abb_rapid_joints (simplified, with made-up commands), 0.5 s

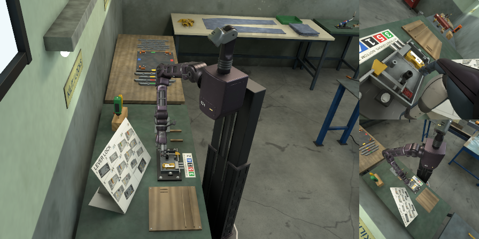R joints 0 71 -65 114 32 -12 0, 224 -211 56, 0 0 -100, 50 86 0, 81, tips 12 -10 103, 20 89 104, 5 90 105, -8 34 55, -18 32 50. Torso joints 927. Base. Camera 1017 941 1270, -50 -64 -58, -82 57 7
MoveAbsJ [0.0,71.4,-65.4,113.9,31.7,-12.1,-0.3], v10, fine, tool0;
g_MoveTo 80.6;
Set_thumb [12.4,-10.1,103.1];
Set_index [19.9,89.2,104.3];
Set_middle [5.1,89.5,104.9];
Set_ring [-8.3,34.0,55.2];
Set_little [-18.1,32.4,49.6];
Set_torso [926.8];
Set_base [0.0,0.0,0.0];

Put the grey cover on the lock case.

MoveAbsJ [-24.1,80.4,-49.6,113.6,23.7,1.0,6.1], v200, fine, tool0;
g_MoveTo 53.4;
Set_thumb [12.5,7.8,104.3];
Set_index [19.8,74.2,105.6];
Set_middle [5.0,72.8,105.4];
Set_ring [-8.4,34.0,55.0];
Set_little [-17.7,32.5,49.1];
Set_base [0.1,0.1,0.0];
